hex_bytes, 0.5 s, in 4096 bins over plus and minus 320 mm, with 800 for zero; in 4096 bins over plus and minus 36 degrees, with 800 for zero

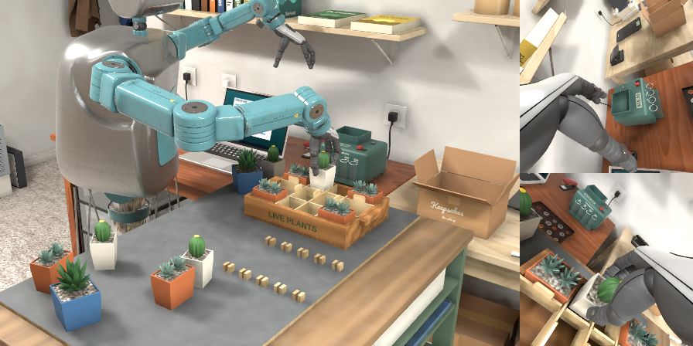R 167 578 1493, -1 100 2, 61 -1 79, 45, tips 16 16 124, 21 76 126, 4 77 125. L 116 431 2068, 0 100 0, -99 0 13, 96, tips 15 12 123, 21 -106 124, 4 -106 125. Base. Camera 695, 0 37 93, 100 -1 0

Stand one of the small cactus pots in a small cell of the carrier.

7FE7FD8CB800800800AF4800800800800800800800800800800800800800800800000800800800800800800800800800800800800
